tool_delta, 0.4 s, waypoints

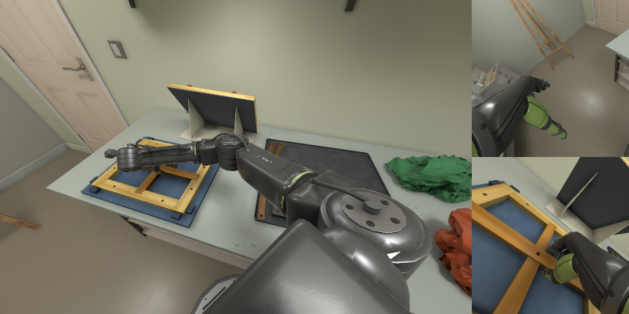R -298 509 436, -4 99 9, 23 -8 97, 25, tips 16 26 124, 21 66 126, 5 66 126, -13 65 121, -27 61 109. L -523 127 -142, 0 100 0, 96 0 -28, 96, tips 15 12 123, 21 -106 124, 4 -106 125, -13 -107 122, -28 -104 102. Base. Head -38 45. Camera 548, 0 71 71, 100 0 0

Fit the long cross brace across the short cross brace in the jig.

R500500504507500500485t500521493i499487496m500494498r500496499l500500500 L500500500500500501500 B500501500
